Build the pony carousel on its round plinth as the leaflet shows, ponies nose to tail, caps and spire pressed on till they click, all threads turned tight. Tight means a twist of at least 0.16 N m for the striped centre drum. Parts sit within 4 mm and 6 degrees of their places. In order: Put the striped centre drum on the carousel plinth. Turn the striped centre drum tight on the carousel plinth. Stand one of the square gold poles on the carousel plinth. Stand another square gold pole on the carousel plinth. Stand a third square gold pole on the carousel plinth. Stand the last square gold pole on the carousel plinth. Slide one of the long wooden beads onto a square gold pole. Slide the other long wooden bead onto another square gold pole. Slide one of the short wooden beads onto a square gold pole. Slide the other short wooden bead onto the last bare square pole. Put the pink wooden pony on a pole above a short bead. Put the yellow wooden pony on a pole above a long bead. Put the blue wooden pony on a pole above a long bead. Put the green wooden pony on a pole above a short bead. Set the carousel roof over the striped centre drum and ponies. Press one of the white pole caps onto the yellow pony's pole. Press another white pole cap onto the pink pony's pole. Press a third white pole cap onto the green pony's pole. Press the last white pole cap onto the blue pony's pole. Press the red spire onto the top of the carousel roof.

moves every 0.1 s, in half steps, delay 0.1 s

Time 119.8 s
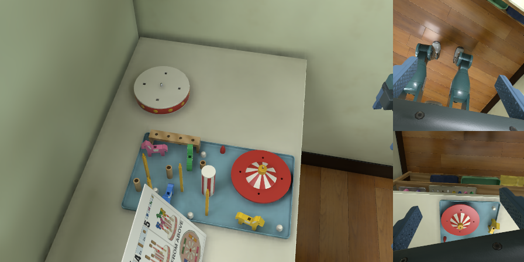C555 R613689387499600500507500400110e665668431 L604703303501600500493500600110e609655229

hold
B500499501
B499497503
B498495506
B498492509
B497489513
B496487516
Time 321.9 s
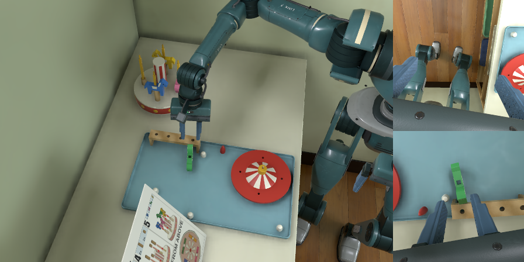C555 R495739414498597476400500506034e538672488 L605703347500600501409500541110e672653315

hold
hold
R499522502
R497546501e493504492
R497558501e490508488
R497556501
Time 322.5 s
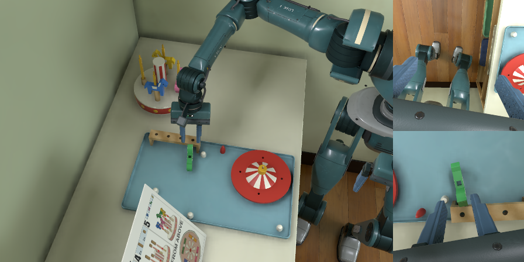C555 R494744414499597476400500506034e537672487 L605703347500600501409500541110e672653315

R499544502
R501530503
R500516500
hold
hold
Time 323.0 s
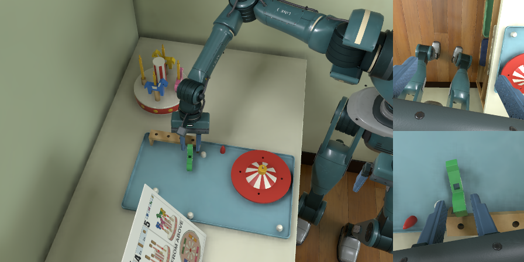C555 R494755414499597476400500506034e535672484 L605703347500600501409500541110e672653315

R502500501500500500466
hold
hold
hold
hold
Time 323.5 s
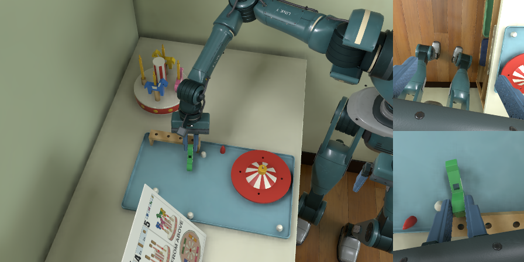C555 R494755414499597476400500506016e535672484 L605703347500600501409500541110e672653315

hold
R498498499
R498496495
R498494490
R497486492
R497474496
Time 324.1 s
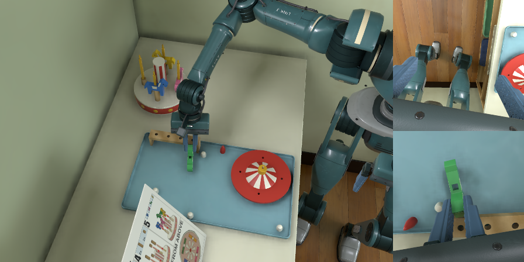C555 R494754413499597476400500506015e534672484 L605703347500600501409500541110e672653315

R500462500
R501454498
R501456498
R500466500
R500480500
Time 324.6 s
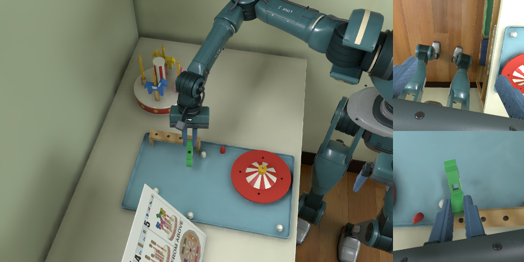C555 R494744412499597476400500506015e536672486 L605703347500600501409500541110e672653315

hold
hold
hold
R493484510500514500500e509508509
R483468521499530502500e518512518
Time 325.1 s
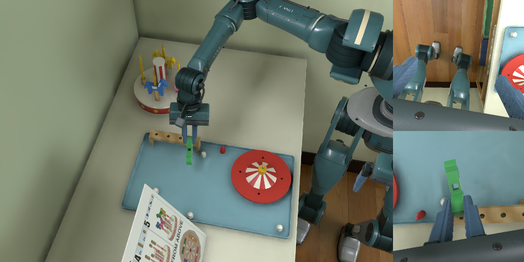C555 R493741413499597476400500507015e536672486 L605703347500600501409500541110e672653315

R472458538499554502500
R463458553502574501500
R457458564502586501500e520496519
R456458565502590501500e517502515
R456456565502590501500e513504511
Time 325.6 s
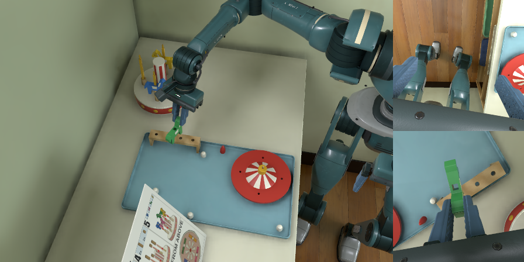C555 R485730425485597482422500563015e542672491 L605703347500600501409500541110e672653315

R456456565502588501500
R458458566500588500500
R460458567500588500500
R461458565502588501500e487498489
R461458565502590501500
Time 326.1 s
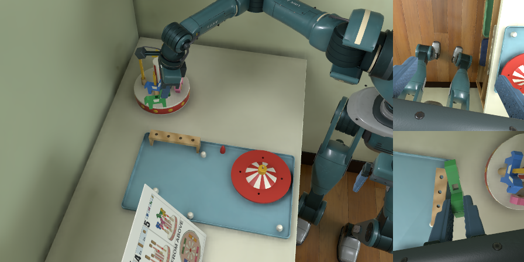C555 R474719443478598498493500600015e543671493 L605703347500600501409500541110e672653315

R461458565502590501500
R463458566502588501500
R464458563501586503500e471494472
R466462559501582503500
R473474549500568500500
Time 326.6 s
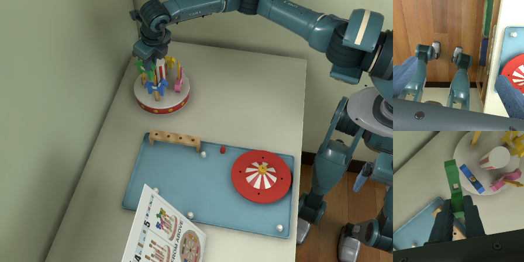C555 R463708460485598515568500573015e538669488 L605703347500600501409500541110e672653315

R478488540500554500500
R477496542501558503500
R473498549501570503500
R470498556502576501500
R469500554499574502500
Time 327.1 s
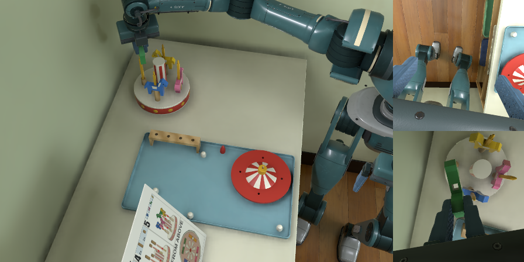C555 R457706473497598520598499521015e531667480 L605703347500600501409500541110e672653315

R476514544501562503500
R485528530502544501500
R491534518502524501500
R496534507
R499522502
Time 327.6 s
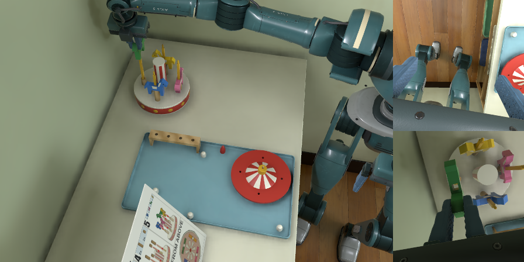C555 R452712482506598520598498478015e523666467 L605703347500600501409500541110e672653315

hold
hold
hold
R497510501
R497522501499498502500
R497524501
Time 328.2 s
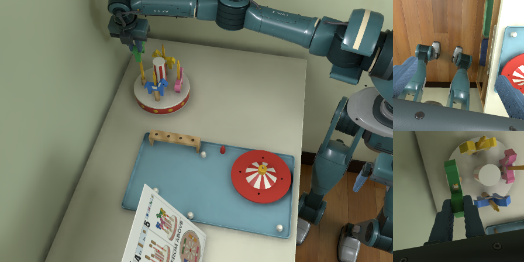C555 R452714482506598520598499479015e524666467 L605703347500600501409500541110e672653315

R499520502
R500516500
R500516500
R500516500
R501516498
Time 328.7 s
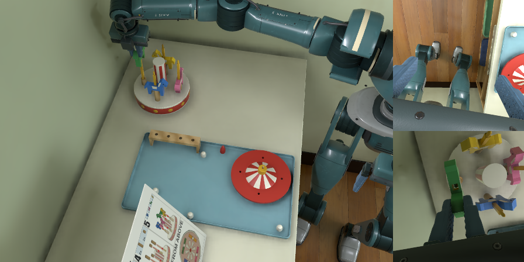C555 R451720482505598519598499480015e524666468 L605703347500600501409500541110e672653315

R501510498
hold
hold
R500516500
R498534499
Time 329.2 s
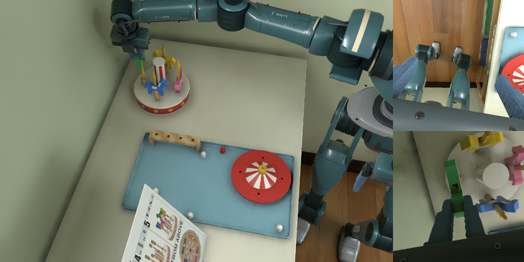C555 R451722481505598519598499479015e524667468 L605703347500600501409500541110e672653315

R498546499
R500550500500498500500
R500550500
R501550498
R501548498
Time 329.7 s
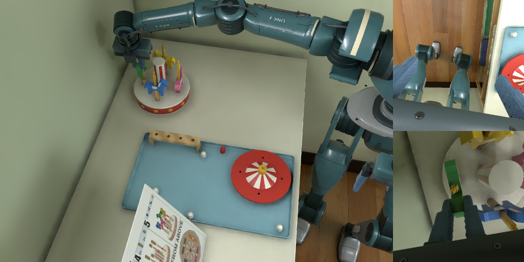C555 R451734481505598519598499480015e523668465 L605703347500600501409500541110e672653315

R500544500
R497532501
R498522499
hold
hold
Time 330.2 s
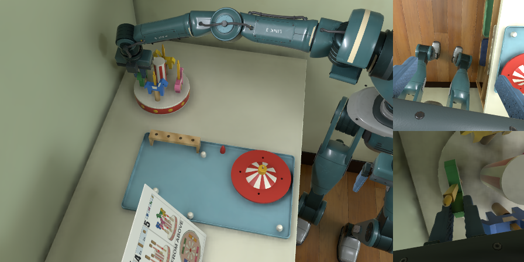C555 R451744481505598519598499480015e521672460 L605703347500600501409500541110e672653315

R500500500
hold
hold
R500500500500500500513
hold
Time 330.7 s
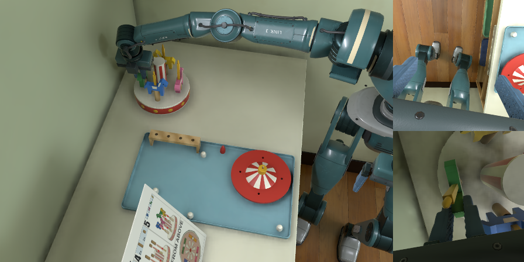C555 R451745481505598519598499480015e521672459 L605703347500600501409500541110e672653315

hold
hold
R500496500
R500482500
R501462498
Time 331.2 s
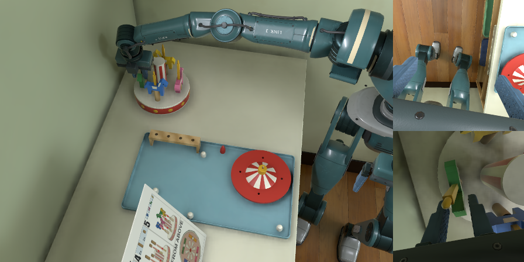C555 R451744481505598519598499480028e521672460 L605703347500600501409500541110e672653315

R501436498
R501418498498500499500
R507416504498494499500
R518426509496486500500e529494559
R538446519493468501500e551504586 Le500502500
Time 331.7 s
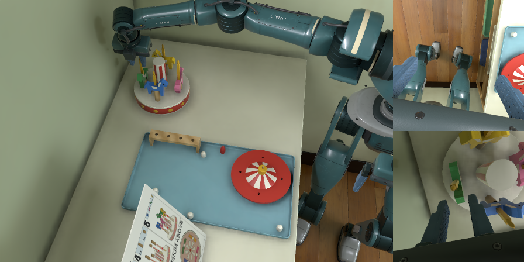C555 R452727481504598518598499482028e524667468 L605703347500600501409500541110e672653315

R557464528487450498500e571508600
R576474536484434496500e583504602
R585480540482428496500e585506589
R581484536483434494500e580510569
R563490527486448493500
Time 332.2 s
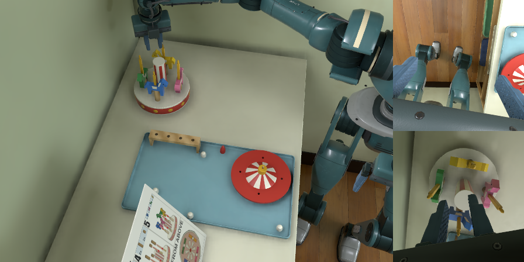C555 R468717489498600508596500529028e543668493 L605703347500600501409500541110e672653315

R539504515490466493500
R521518508496482496500
R510516503
hold
hold
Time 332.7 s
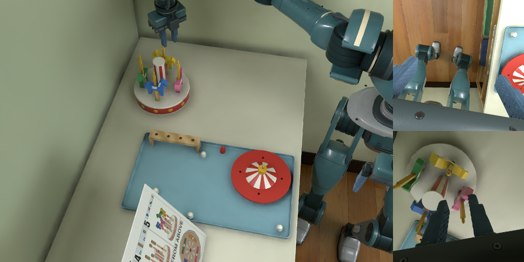C555 R477718493500600500584500555028e552670500 L605703347500600501409500541110e672653315

hold
R502484496500496500500
R508470488500494500500
R521478470500488500500
R533496452500478500503
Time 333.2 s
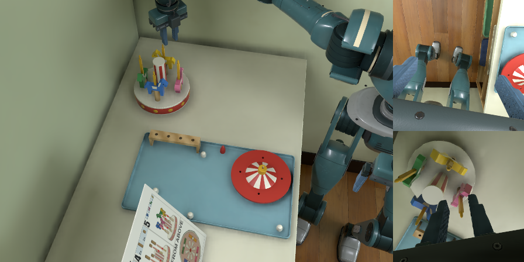C555 R479714491500600500582500557028e553669500 L605703347500600501409500541110e672653315

R546512429498468499500e526512515
R561520412499460497504e532520516
R569524402499456497500e527516513
R570524399498456499500e521512508
R570524399499456497500e514512507
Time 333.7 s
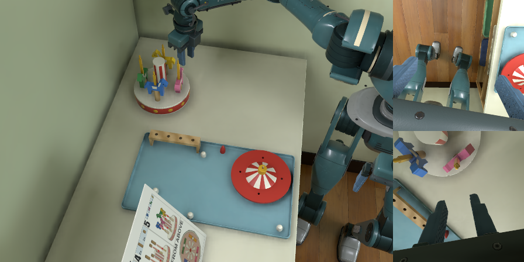C555 R494718470500600500558500581033e560671504 L605703347500600501409500541110e672653315

R569522401498454499503e504504502
R570526401499454497500e491506496
R570522399499454497500e482504491
R570524399498456499500e473500487
R570524399498456499503e460500478
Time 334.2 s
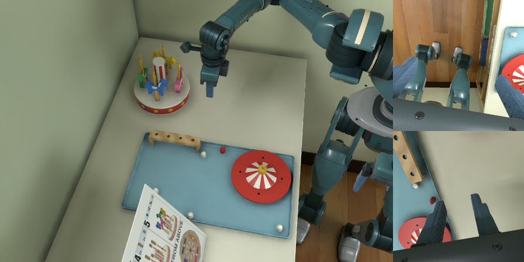C555 R512724444500600501520499598036e560673503 L605703347500600501409500541110e672653315

R570524399499456497500e446502469
R569524398499454497500
R570524399498454499500
R570524401498456499504
R570522401499456497500
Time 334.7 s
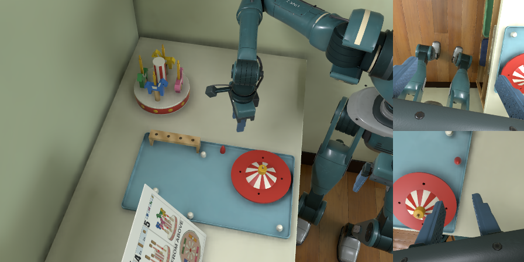C555 R531730417499600500479499598043e544672494 L605703347500600501409500541110e672653315

R568522404499456497500
R561520417498462499500
R550518431498470499500
R531522455498480499500
R516526477498488499500
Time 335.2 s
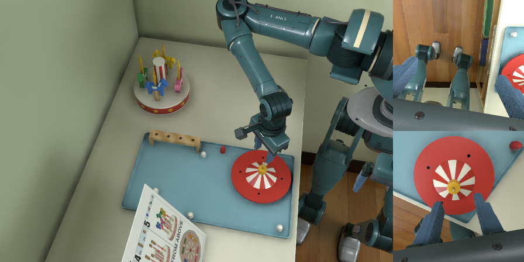C555 R547735396500600501447499585043e524668468 L605703347500600501409500541110e672653315

R506518492
hold
hold
hold
R499516502
R498536504500502500500
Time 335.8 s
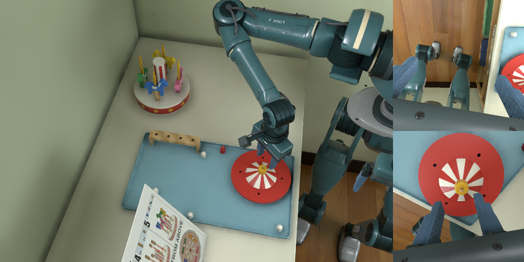C555 R548739394500600500445500583043e522668463 L605703347500600501409500541110e672653315

R497550505
R496552507500502500500
R499548506500502500500
R500540504
R500530500
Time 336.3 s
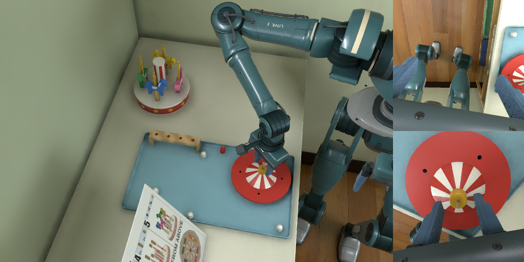C555 R548751395500600500446500584043e521669460 L605703347500600501409500541110e672653315

R500522500
R500512500
hold
hold
R500500500500500500460
R500500500500500500460
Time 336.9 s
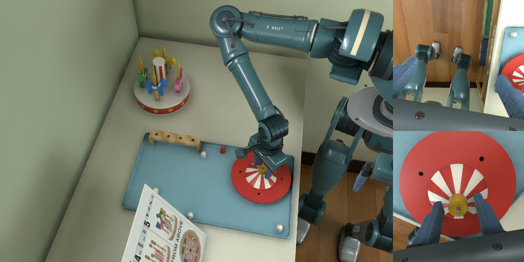C555 R548755395500600500446500584043e520670458 L605703347500600501409500541110e672653315

R500500500500500500462
hold
hold
hold
R500498500
R500486500
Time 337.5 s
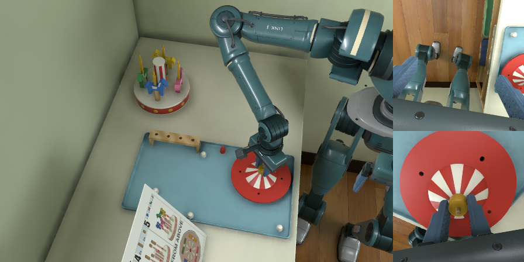C555 R548755395500600500446500584025e520670458 L605703347500600501409500541110e672653315

R500472500
R500460500
R499450497
R501454498
R500466500
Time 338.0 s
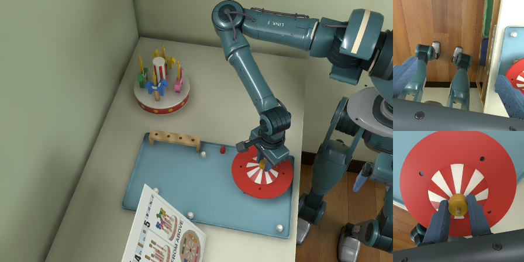C555 R548746395500600500446500584025e521669462 L605703347500600501409500541110e672653315

R500482500
hold
hold
hold
R491488509500506500500
R480476522500512500500
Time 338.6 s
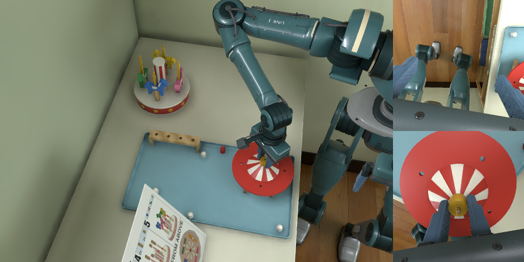C555 R548743395500600500446500584025e522669463 L605703347500600501409500541110e672653315

R462468541500520500500e538506572
R446464560500530500500e557514593
R431458575500538500500
R426454582500542500500
R423454587502542501500e573516574
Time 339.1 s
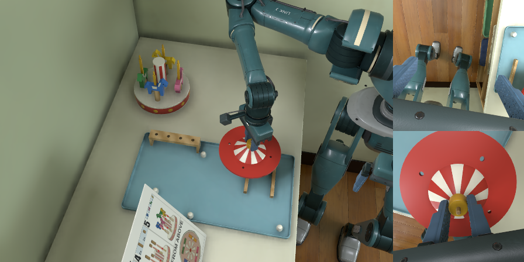C555 R536734408501600499466501594025e533670483 L605702347500600501409500541110e672653315

R421452588502544501500
R420452590502544501500
R421452588502544501500e544506533
R421452588502544501500e530508520
R422454586502542501500e520486514
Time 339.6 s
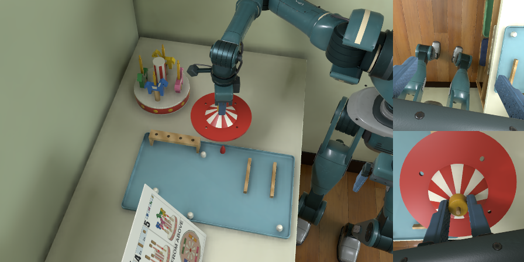C555 R516722431501600499506501600025e550673498 L605703347500600501409500541110e672653315

R424454585502542501500e513470511
R426456582502540501500e505460507
R436466571500536500500e500462500 Le500502500
R444480559500530500500
R455492545501524503500
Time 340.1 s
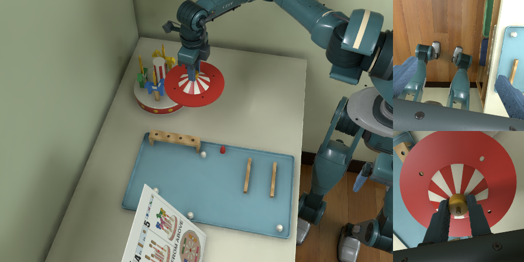C555 R496711453502600498542501591025e553667500 L605703347500600501409500541110e672653315

R467498535501518503500
R470500534502516501500
R469500536500516500500
R467500535500518500500
R469500536502518501500
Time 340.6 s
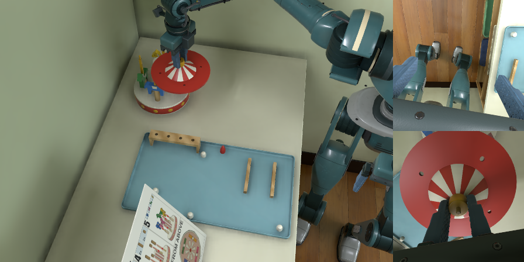C555 R486710464502600498558501581025e552664499 L605703347500600501409500541110e672654315

R471500532502516501500e490502493
R472498533500516500500e488506492
R472498533500516500500
R470500534500516500500
R466500537502518501500
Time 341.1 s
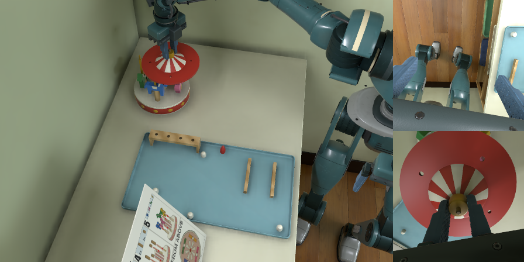C555 R478710473502600498570501571025e548665497 L605703347500600501409500541110e672653315

R465500539501520503500
R468496538499520502500
R471496535500516500500
R479506523502512501500
R488516512
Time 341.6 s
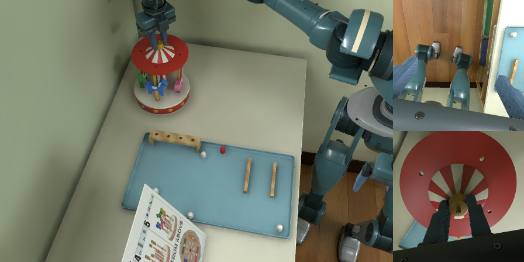C555 R470710482501600497581501558025e543663493 L605703347500600501409500541110e672654315

R496512504
hold
hold
hold
R502502501
R503508499
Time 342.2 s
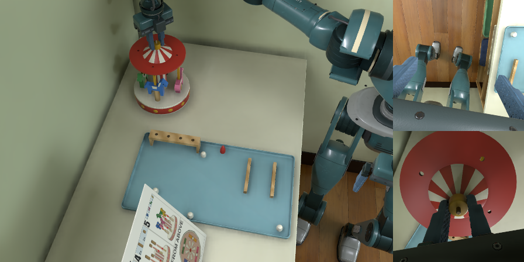C555 R468712484501600498583501556025e542664492 L605703347500600501409500541110e672654315

R501510498498500499500
R501510498
R500510500
R500508500
R500508500
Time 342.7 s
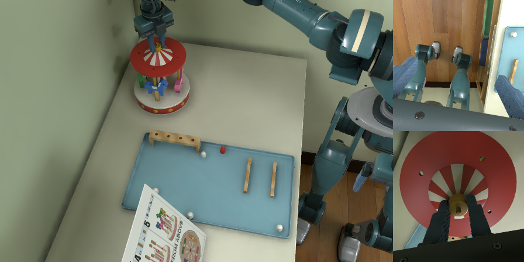C555 R468715484501600497583501556025e542664492 L605703347500600501409500541110e672654315

R500510500e502508501
R500510500e500508500
R500508500e502506501
R502508501
R500510500
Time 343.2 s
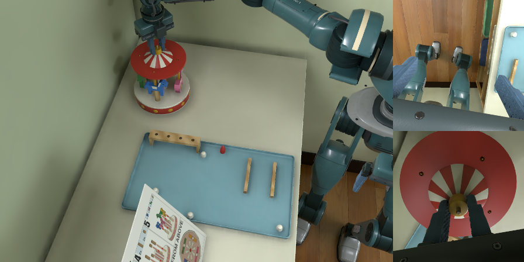C555 R468718484501600497583501556025e542666492 L605703347500600501409500541110e672653315

R500510500
R500508500
R500504500
R500504500
hold
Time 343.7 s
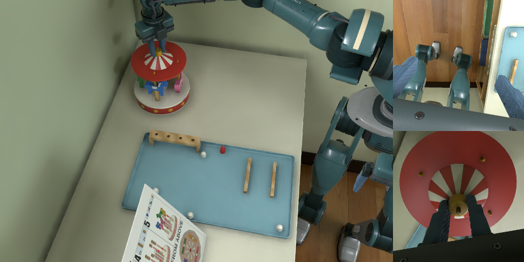C555 R468720484501600497583501556025e542666492 L605703347500600501409500541110e672653315

hold
R500500500
hold
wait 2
R500502500500500500513
hold
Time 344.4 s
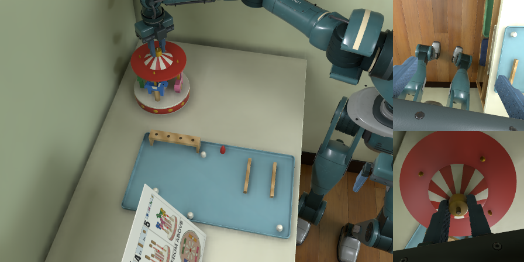C555 R468720484501600497583501556026e542666492 L605703347500600501409500541110e672653315

hold
hold
R500492500
R500474500
R500456500
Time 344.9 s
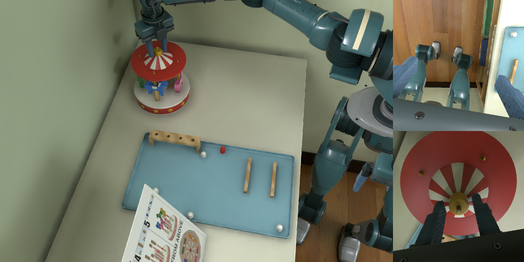C555 R468719484501600497583501556038e542666492 L605703347500600501409500541110e672653315

R501448498
R506456487
R515480470500498500500
R525506450500494500500
R537532429500492500500e519516516 Le500500500
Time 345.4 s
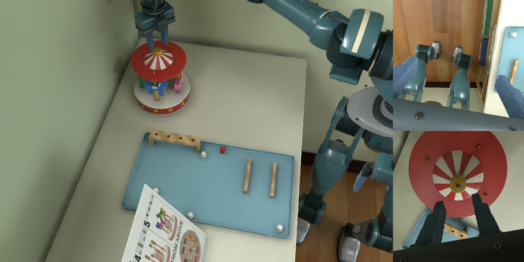C555 R470709479501600497582501557038e543663493 L605703347500600501409500541110e672653315

R545550413500490500500e519518516
R551556407500490500500e511512510
R553558403500490500500e504508504
R553562401500490500500e496508498
R553564401500490500500e487508491
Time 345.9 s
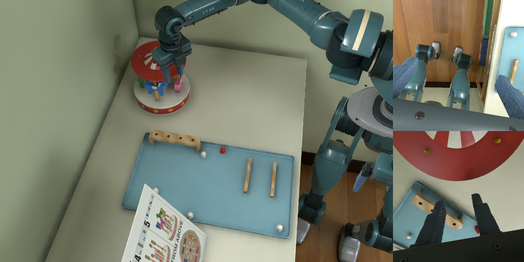C555 R483723456500600499577501564038e547666496 L605703347500600501409500541110e672654315

R553564401500490500500e478506485
R553564403500488500500e471504477 Le500498500
R552564405500488500500e462502468
R548560408500490500500e459502462 Le500498500
R545556418498492499500e460504455
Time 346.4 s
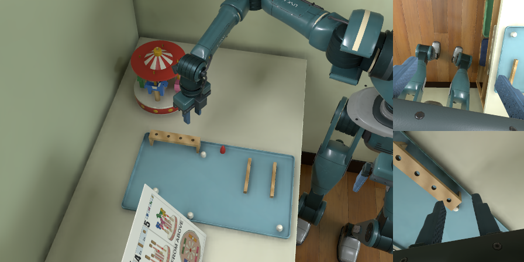C555 R497740430500600500570500571038e541667491 L605703347500600501409500541110e672653315

R536548433498492499500e464502460
R523542458
R512532479500498500500
R504516493
hold
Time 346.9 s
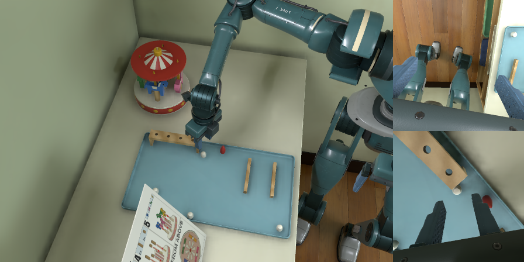C555 R504751417500600500567500574038e532668481 L605703347500600501409500541110e672653315

R499500502
hold
hold
R501516498
R500534496
R500548496
